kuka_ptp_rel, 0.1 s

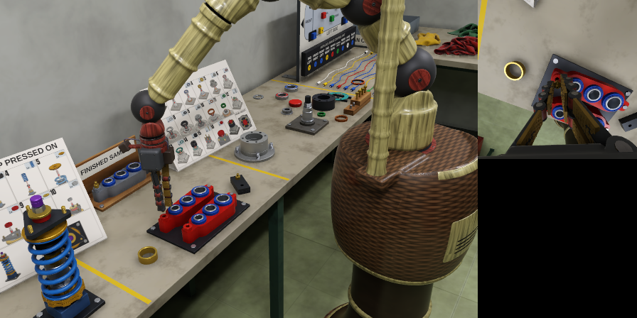R joints -57 35 28 76 0 42 -165, 389 553 100, 0 0 -100, 66 -75 0, 13. Torso joints 259. Base. Camera -576 1043 799, 69 -54 -48, -64 -77 -5

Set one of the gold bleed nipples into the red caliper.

PTP_REL {A1 -0.04, A2 0.33, A3 0.21, A4 -0.09, A5 -0.23, A6 -0.58, A7 0.16}
GRIP(7.2)
